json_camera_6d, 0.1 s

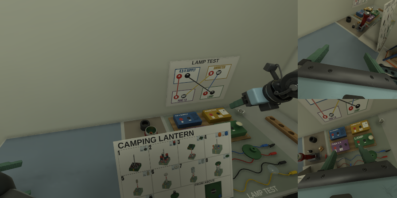R 358 21 528, -10 31 95, 99 -10 14, 68. L -379 236 406, 59 7 81, 71 44 -55, 110. Base. Camera 628, 0 -81 -58
{"right": {"position": [0.358, 0.021, 0.528], "rotation": [-0.135, -0.946, 0.296, 0.986, -0.098, 0.137], "gripper": 0.068}, "left": {"position": [-0.379, 0.236, 0.406], "rotation": [0.397, -0.895, -0.205, 0.707, 0.440, -0.554], "gripper": 0.110}, "base": [0.000, 0.000, 0.000]}

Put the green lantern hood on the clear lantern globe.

{"right": {"position": [0.371, 0.037, 0.537], "rotation": [-0.111, -0.948, 0.299, 0.990, -0.080, 0.112], "gripper": 0.050}, "left": {"position": [-0.364, 0.232, 0.421], "rotation": [0.434, -0.875, -0.214, 0.667, 0.471, -0.577], "gripper": 0.070}, "base": [0.000, 0.000, 0.000]}
